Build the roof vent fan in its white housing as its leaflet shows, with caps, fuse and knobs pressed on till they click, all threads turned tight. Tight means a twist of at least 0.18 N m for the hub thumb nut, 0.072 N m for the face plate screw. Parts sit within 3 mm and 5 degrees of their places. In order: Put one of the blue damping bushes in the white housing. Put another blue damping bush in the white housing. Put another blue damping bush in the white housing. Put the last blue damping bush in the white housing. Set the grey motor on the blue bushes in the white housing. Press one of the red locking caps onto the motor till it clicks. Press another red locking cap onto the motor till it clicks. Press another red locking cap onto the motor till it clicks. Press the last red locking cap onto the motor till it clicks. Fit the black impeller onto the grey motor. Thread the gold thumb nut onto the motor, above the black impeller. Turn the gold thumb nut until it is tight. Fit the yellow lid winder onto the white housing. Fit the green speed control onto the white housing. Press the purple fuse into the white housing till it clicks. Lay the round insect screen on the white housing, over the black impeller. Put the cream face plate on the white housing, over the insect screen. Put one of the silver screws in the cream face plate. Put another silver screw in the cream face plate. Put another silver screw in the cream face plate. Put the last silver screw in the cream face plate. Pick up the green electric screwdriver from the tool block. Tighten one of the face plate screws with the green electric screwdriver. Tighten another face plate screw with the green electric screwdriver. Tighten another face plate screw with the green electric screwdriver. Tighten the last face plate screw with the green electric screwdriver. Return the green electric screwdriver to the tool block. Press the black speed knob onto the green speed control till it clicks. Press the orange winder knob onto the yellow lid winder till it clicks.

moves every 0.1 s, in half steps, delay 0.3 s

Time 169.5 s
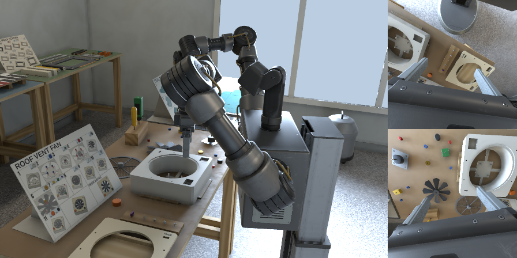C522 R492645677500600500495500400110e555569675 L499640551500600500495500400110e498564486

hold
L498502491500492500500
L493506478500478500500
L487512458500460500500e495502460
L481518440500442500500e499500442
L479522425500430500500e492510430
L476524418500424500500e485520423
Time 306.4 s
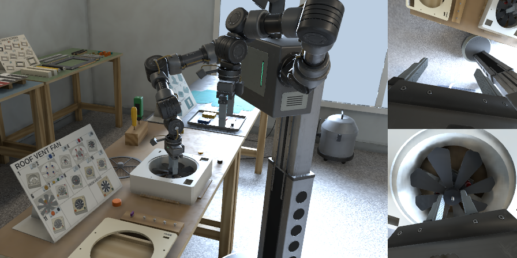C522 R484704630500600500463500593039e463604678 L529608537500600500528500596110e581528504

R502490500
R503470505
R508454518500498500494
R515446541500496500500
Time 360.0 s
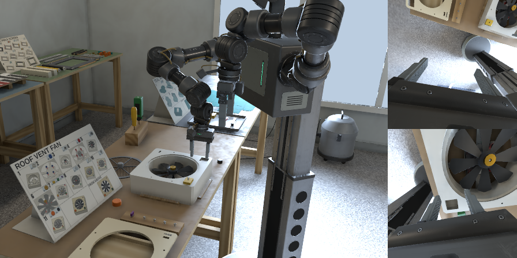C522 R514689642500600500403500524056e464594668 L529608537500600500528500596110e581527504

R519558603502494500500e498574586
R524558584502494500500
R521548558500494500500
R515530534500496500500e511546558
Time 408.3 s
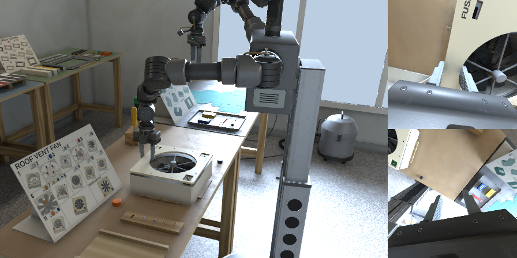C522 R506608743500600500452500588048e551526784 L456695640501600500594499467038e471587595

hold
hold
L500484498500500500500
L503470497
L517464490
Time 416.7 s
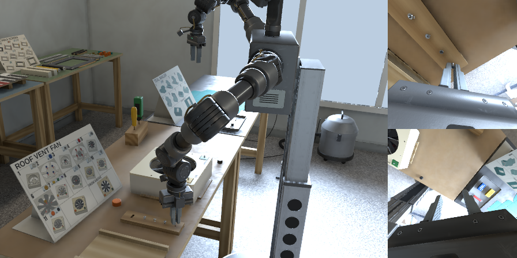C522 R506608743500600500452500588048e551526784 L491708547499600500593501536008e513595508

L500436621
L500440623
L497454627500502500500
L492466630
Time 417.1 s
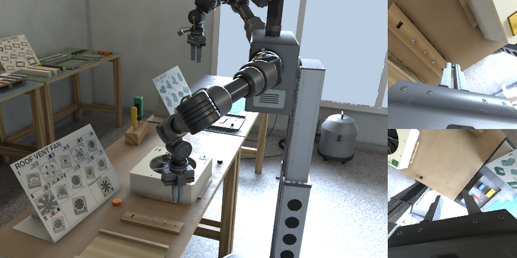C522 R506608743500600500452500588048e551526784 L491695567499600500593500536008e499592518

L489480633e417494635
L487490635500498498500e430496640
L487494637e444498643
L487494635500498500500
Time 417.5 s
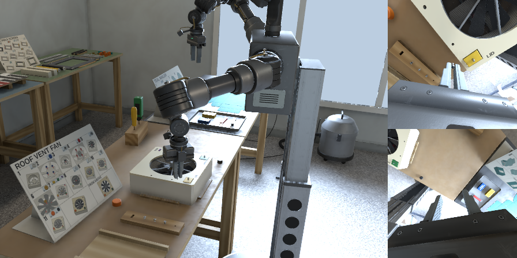C522 R506608743500600500452500588048e551526784 L490686593500600500594500535008e482591542

L489494635e469492641
L491494635e479480643
L489494633e491482635
L488496631e502494624
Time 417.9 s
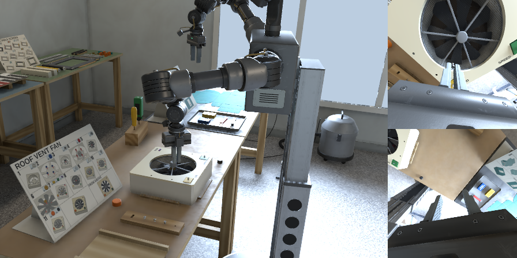C522 R506608743500600500452500588048e551526784 L488685621500600500593500536008e472590572

L489498625502498500500e510500615
L491504609e515506596
L495516575
L496526542
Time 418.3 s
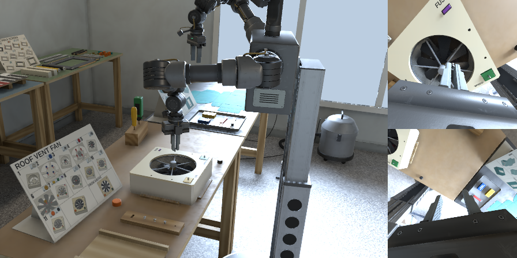C522 R506608743500600500452500588048e551526784 L485684649500600500593500536008e472588599

L499520514
hold
hold
L500500498
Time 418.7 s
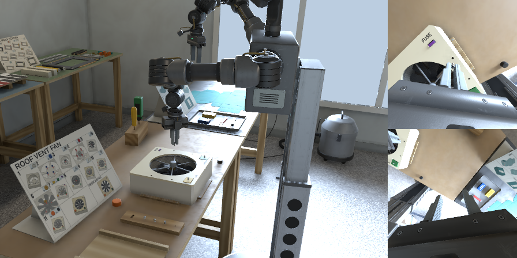C522 R506608743500600500452500588048e551526784 L484687663500600500593500537008e474591609

hold
L500504500
L500508500
L500510498
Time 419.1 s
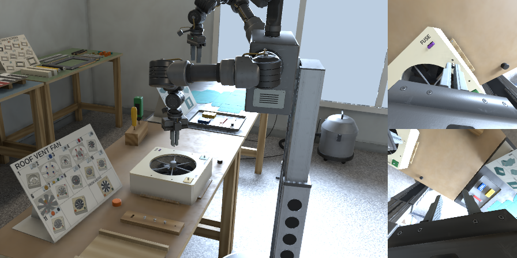C522 R506608743500600500452500588048e551526784 L484688663500600501593500537008e474591609

L500512498
L499512498
L498512500
L500510500
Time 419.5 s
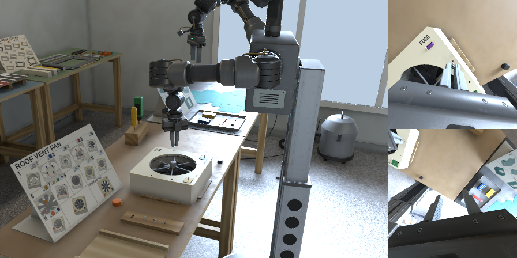C522 R506608743500600500452500588048e551526784 L484689663500600500593500537008e474593609

L500512500
L500512500
L500512500
L502512500
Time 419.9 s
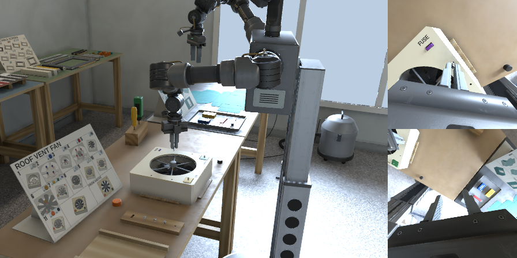C522 R506608743500600500452500588048e551526784 L484692663500600500593500537008e475594610

L500512500
L500508500
L500504500
L500500500
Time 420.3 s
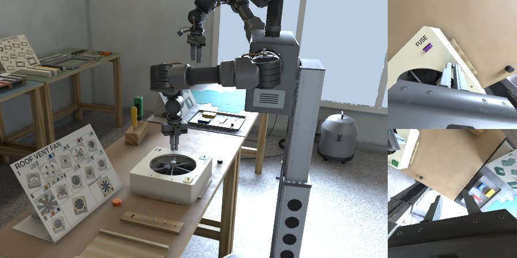C522 R506608743500600500452500588048e551526784 L484695663500600500593500537008e475596610

hold
hold
hold
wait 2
L500500500500500500512
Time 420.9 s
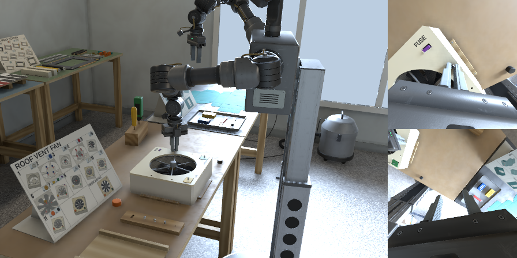C522 R506608743500600500452500588048e551526784 L484695663500600500593500537008e475596610

hold
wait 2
L501494496
L500478492
L498466481
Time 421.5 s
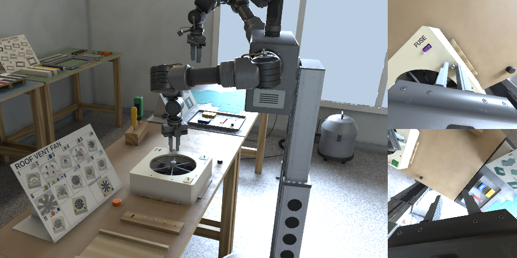C522 R506608743500600500452500588048e551526784 L484695663500600500593500537020e475597610

L499470459
L498478432
L496486404
L496490386
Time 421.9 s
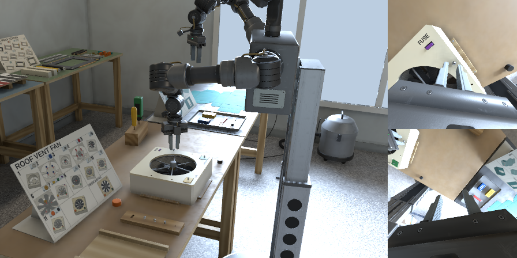C522 R506608743500600500452500588048e551526784 L484691660500600501593500537020e473593605

L497494374
L495498372
L495500372e511484375
L495500373
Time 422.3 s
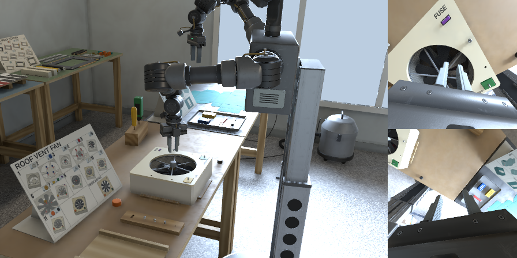C522 R506608743500600500452500588048e551526784 L483688640500600501593500537020e471590584

L493500373
L495504373
L495510373
L495518373
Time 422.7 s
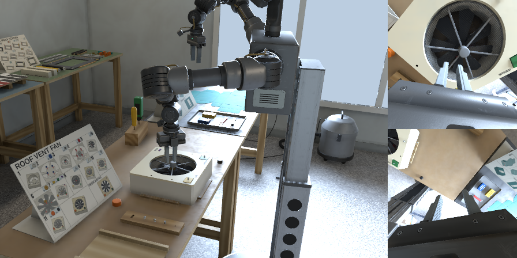C522 R506608743500600500452500588048e551526784 L482688614500600501593500537020e475588558

L499526374
L500532377e566502404
L502538377498498500500
L501538383
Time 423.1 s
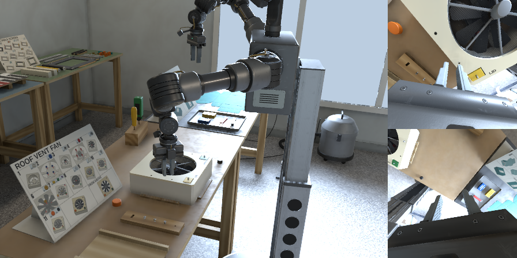C522 R506608743500600500452500588048e551526784 L481690588500600501593500537020e487588533

L504538386e575522427
L503534398e570522438
L504526421e551514458
L501516451e528502478
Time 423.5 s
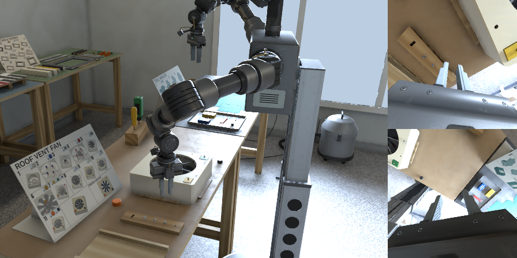C522 R506608743500600500452500588048e551526784 L481698563500600500593500537020e501590517

L499508479
L499502496
hold
hold
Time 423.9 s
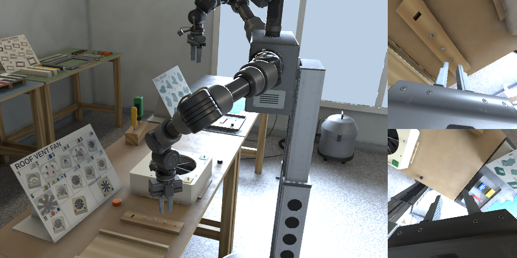C522 R506608742500600500452500588048e551526784 L482703548500600500593500537020e508592511

L500516500
L500532502
L500542502
L499542504
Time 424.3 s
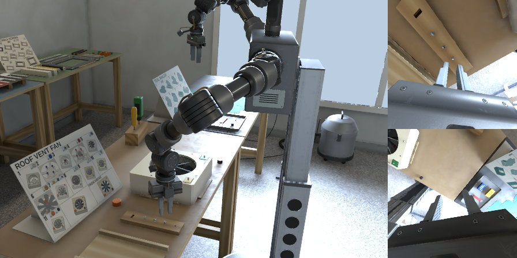C522 R506608743500600500452500588048e551526784 L481703548500600500593500537020e508593511

L501536502
L502526500501500502500
L500514500
hold
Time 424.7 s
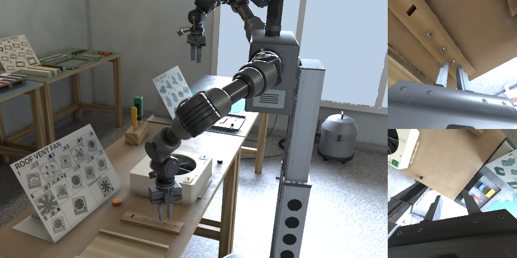C522 R506608743500600500452500588048e551526784 L481712549500600500593500537020e506598514

hold
L500500500500500500480
hold
hold
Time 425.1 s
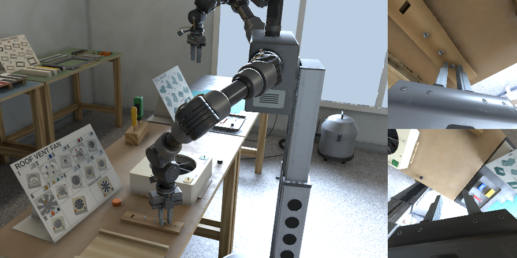C522 R506608743500600500452500588048e551526784 L481714548499600500593500537020e506599514

hold
hold
hold
L501478506
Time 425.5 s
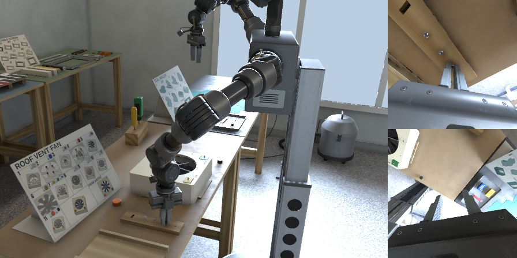C522 R506608743500600500452500588048e551526784 L481714548499600500593500537008e506599514

L502458517
L506444543
L513442567
L517440592e457480533
L520440607e440480554
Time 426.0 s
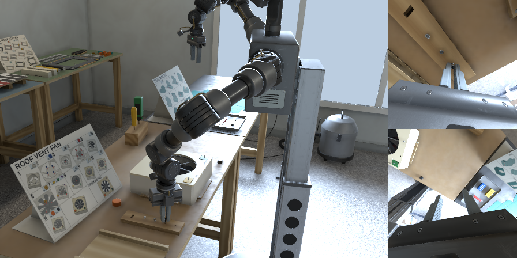C522 R506608743500600500452500588048e551526784 L482709551499600501593501537008e506596513

L518444615
L520448616
L520450618
L521454620
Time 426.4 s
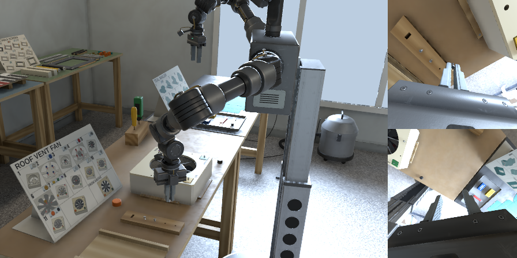C522 R506608743500600500452500588048e551526784 L485696570499600500593501537008e495592523

L521464622e427484627
L522478624499500498500
L526492627
L530502626
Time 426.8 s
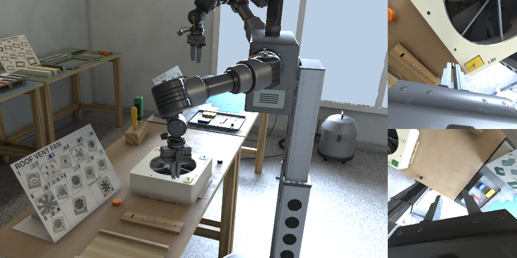C522 R506608743500600500452500588048e551526784 L489687594499600501593501537008e480589544

L534502625e474510648
L536498626e483486658
L537494624500502500500e495480653
L536492619e507486637
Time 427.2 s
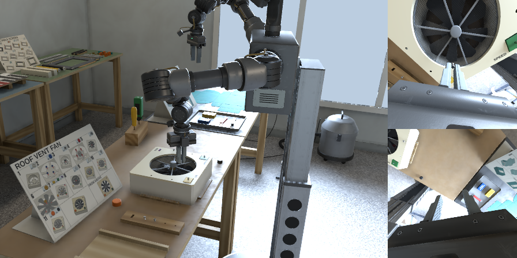C522 R506608743500600500452500588048e551526784 L495685620500600500593500537008e472591575

L533496604
L526502582
L515514551
L509526525
